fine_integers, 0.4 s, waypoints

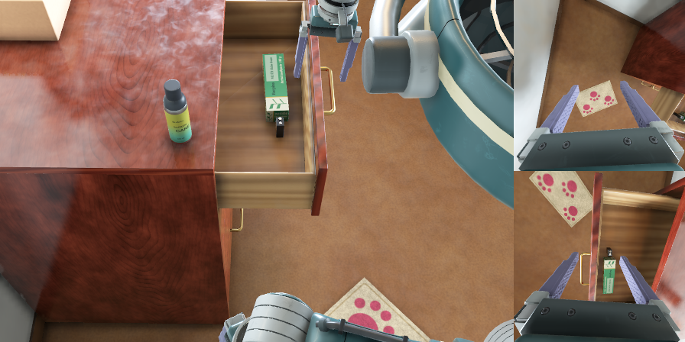R 201 -287 249, 10 9 -99, 99 -7 9, 80. L 375 303 306, 18 -7 -98, 40 -91 14, 80. Camera 363 491 1044, -3 -57 -82, -100 4 0
20078,-28693,24950,22896,21362,2109,8000,37470,30338,30605,29586,6400,2511,8000

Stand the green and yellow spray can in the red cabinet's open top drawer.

20079,-28672,21559,22895,21362,2112,8000,37448,30326,27156,29587,6399,2508,8000
